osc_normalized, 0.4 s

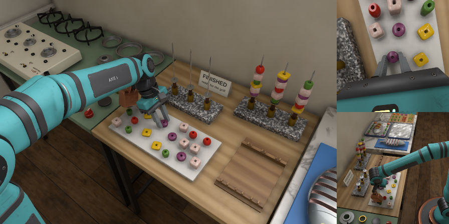R 610 15 29, -4 -36 -93, -99 12 -1, 30. Camera 120 -371 737, 55 41 -73, 54 -84 -6

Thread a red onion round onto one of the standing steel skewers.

[0.045, 0.019, 0.306, -0.002, 0.004, 0.125, 0.48]
